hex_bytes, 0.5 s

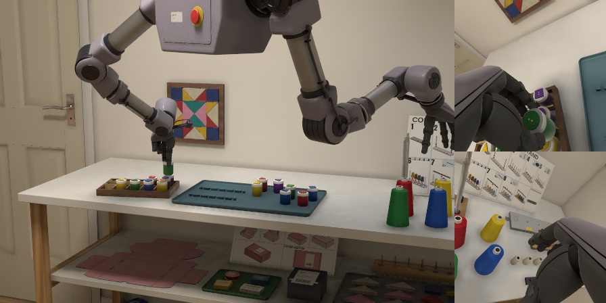R 587 347 1754, 0 100 0, 79 0 61, 96, tips 15 -12 123, 26 105 124, 5 106 125, -16 106 122, -40 102 103. L -209 487 2203, 0 100 0, 19 0 -98, 30, tips 14 -23 124, 22 -69 126, 5 -68 125, -12 -42 56, -28 -39 51. Base. Camera 610, 0 20 98, 100 0 0

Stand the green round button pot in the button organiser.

8008008008008008000008008008008008008008008008008008008008008008004224D58057FB7F63AFD5B800800800800800800800800800800800800800800800800800800
